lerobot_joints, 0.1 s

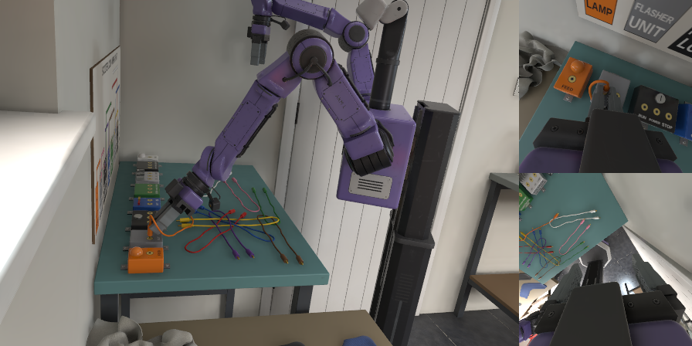R joints 167 13 17 70 119 126 147, 479 -251 1254, 0 0 -100, 0 -100 0, 94. L joints 148 19 -9 118 -117 -32 144, 536 434 887, 54 42 -73, 62 -79 0, 10. Torso joints 686. Base. Camera 138 1305 1349, 17 -94 -31, -97 -22 11
{"right_j1.pos": 167.2, "right_j2.pos": 13.3, "right_j3.pos": 17.0, "right_j4.pos": 70.0, "right_j5.pos": 119.2, "right_j6.pos": 125.6, "right_j7.pos": 146.8, "right_grip.pos": 100, "left_j1.pos": 148.5, "left_j2.pos": 18.7, "left_j3.pos": -8.8, "left_j4.pos": 118.1, "left_j5.pos": -116.6, "left_j6.pos": -31.6, "left_j7.pos": 143.6, "left_grip.pos": 11, "t1.pos": 685.6, "forward.pos": 0.0, "left.pos": 0.0, "turn_left.pos": 0.0}

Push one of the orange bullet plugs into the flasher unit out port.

{"right_j1.pos": 167.0, "right_j2.pos": 13.2, "right_j3.pos": 17.0, "right_j4.pos": 69.7, "right_j5.pos": 119.2, "right_j6.pos": 125.7, "right_j7.pos": 146.7, "right_grip.pos": 100, "left_j1.pos": 147.8, "left_j2.pos": 19.1, "left_j3.pos": -8.6, "left_j4.pos": 117.8, "left_j5.pos": -117.0, "left_j6.pos": -31.6, "left_j7.pos": 143.8, "left_grip.pos": 0, "t1.pos": 685.4, "forward.pos": 0.0, "left.pos": 0.0, "turn_left.pos": 0.0}
